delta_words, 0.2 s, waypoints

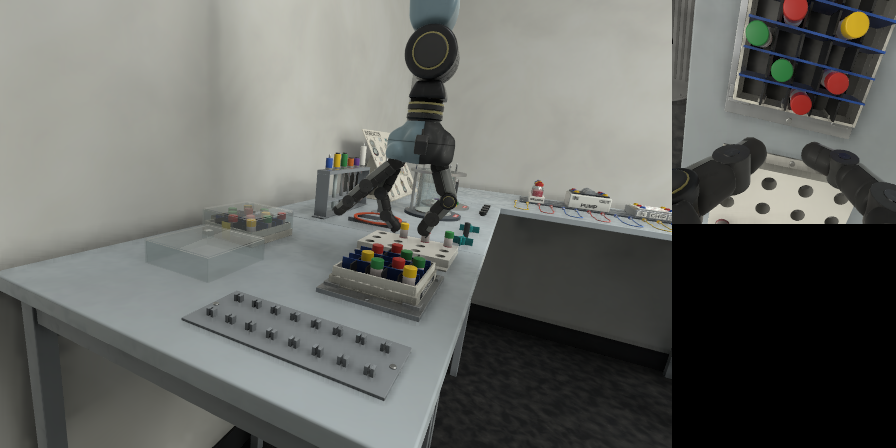R 146 141 648, 0 100 0, -96 0 26, 28, tips 0 -27 176, 30 125 157, 0 25 178, -30 125 157. Camera 235, 2 23 97, 100 -9 0

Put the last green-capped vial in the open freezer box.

R right 47 away 52 ccw 8 close 1t500500500i500500500m500500500r500500500
